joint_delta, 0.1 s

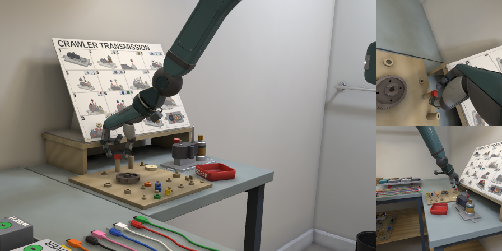R joints -5 72 77 -12 -18, 738 65 60, 14 -17 -98, 94 33 8, 14, tips 15 27 125, 16 67 126, 6 44 75. Torso joints 852. Base. Camera 125 1036 336, 39 -91 -17, -92 -40 5

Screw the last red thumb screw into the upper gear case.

R500502499498500501t500500500i500500500m500500500 B500500500
